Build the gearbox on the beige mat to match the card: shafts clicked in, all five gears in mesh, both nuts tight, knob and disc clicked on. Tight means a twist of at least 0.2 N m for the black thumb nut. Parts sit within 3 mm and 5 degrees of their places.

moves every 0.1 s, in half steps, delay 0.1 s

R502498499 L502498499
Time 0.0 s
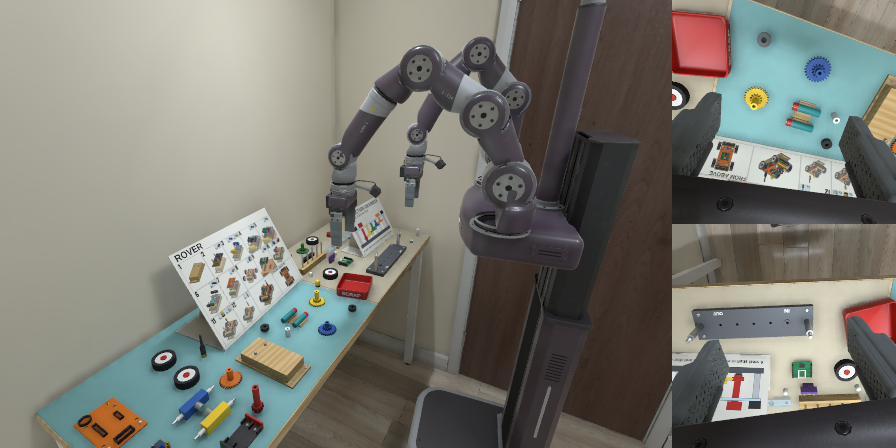C523 R567599532500600500460500408094e605484524 L504604470500600500461500408094e548495451

B504499497
B516495491
B530490482
B541487475
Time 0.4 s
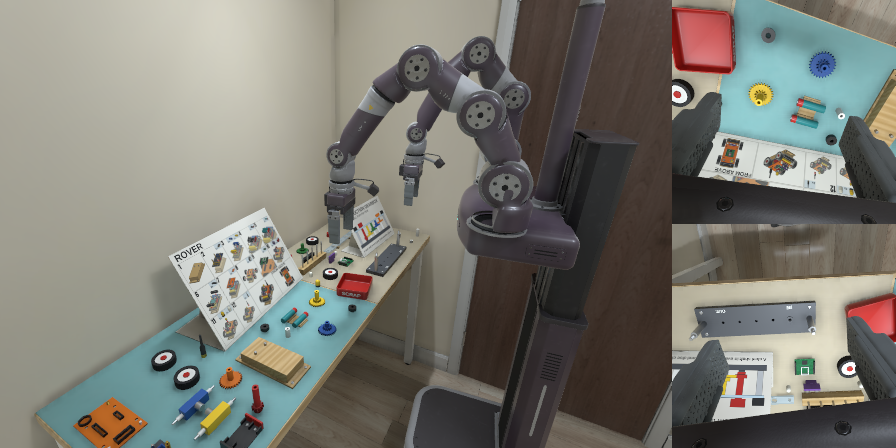C523 R566598535499600500458500409094e604484526 L501604474499600501459500409094e545496454

B548485471
B551484470
B546485473
B536488478
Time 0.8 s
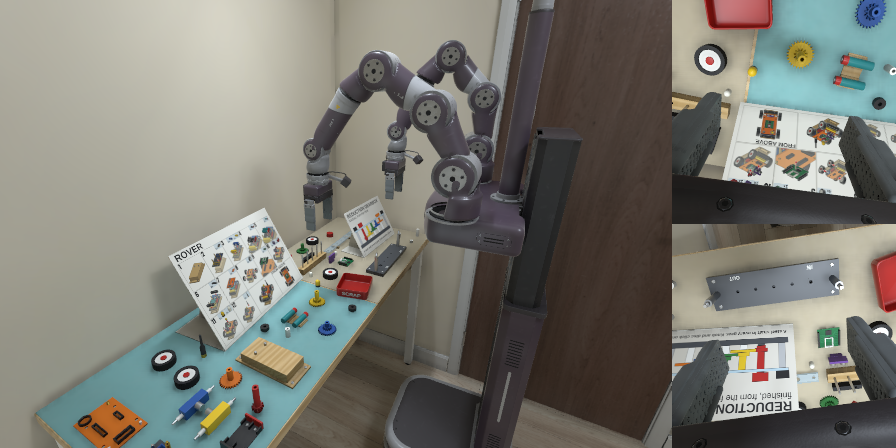C523 R554599556500600500451500413094e593484541 L484605501500600500452500412094e529496475

B523493486
hold
hold
hold
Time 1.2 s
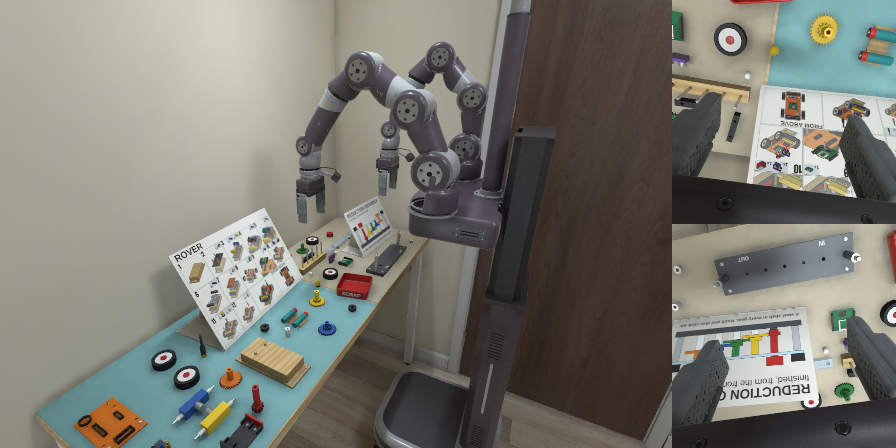C523 R552599564500600499448499415094e589484550 L480604511500600500449500414094e521495486

hold
hold
hold
hold
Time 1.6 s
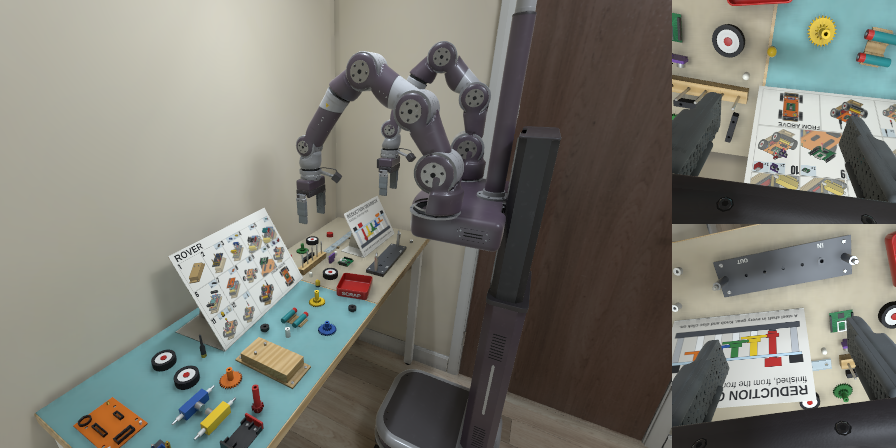C523 R551599564500600500448500415094e588484550 L480604511500600500449500414094e521496486

hold
hold
hold
R471512503500500500460
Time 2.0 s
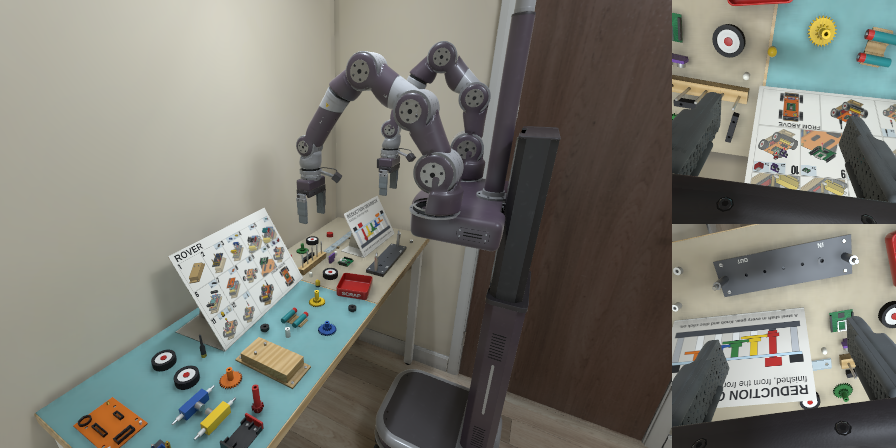C523 R552599563500600500448500415094e588484550 L480604510500600500449500414094e521495486

R440524507500500500460
R418532507500500500460
R405538509501500502460
R399540507501500502466
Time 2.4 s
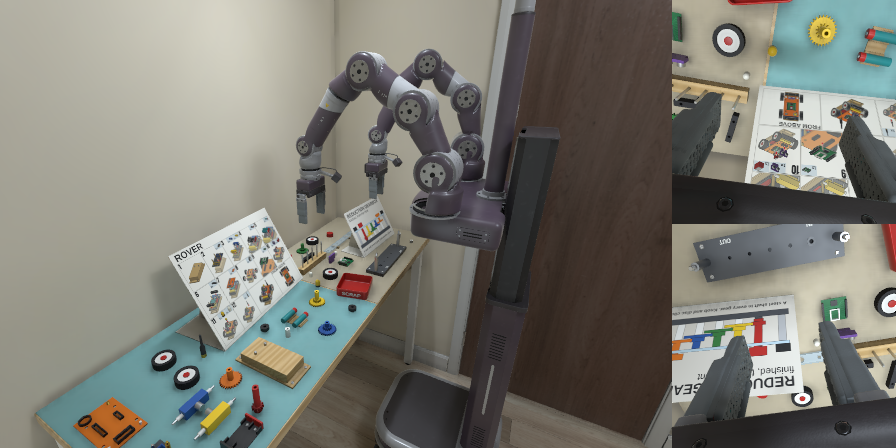C523 R538604565501600500448500415039e578489552 L480604511500600500449500414094e521496486

R399540507
R399538507
R399540507
R400542509
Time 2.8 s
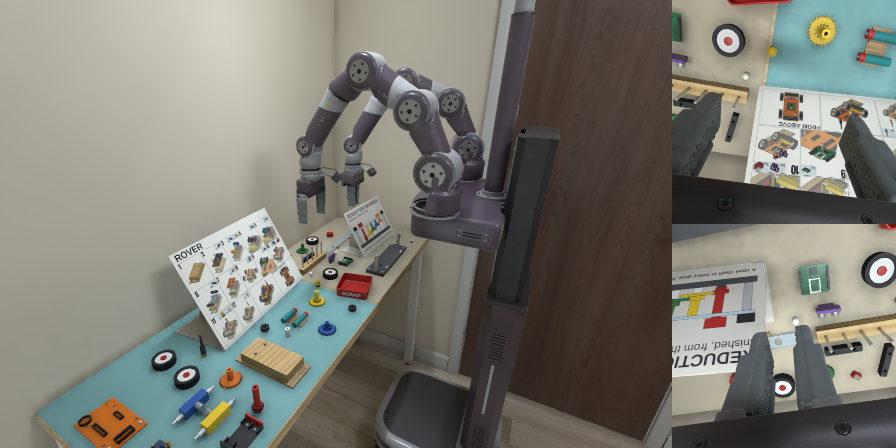C523 R513614567501600500448501415020e557505555 L480604510500600500449500414094e521495486

R403546510
R412558509
R422574506
R440588504
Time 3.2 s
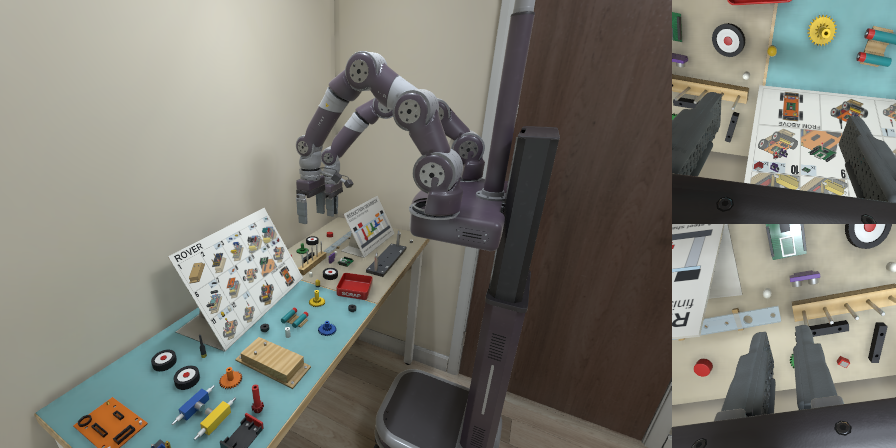C523 R494627568502600500448501415020e544525557 L480604510500600500449500414094e521495486

R456594503
R471580503
R479558502
R490532499
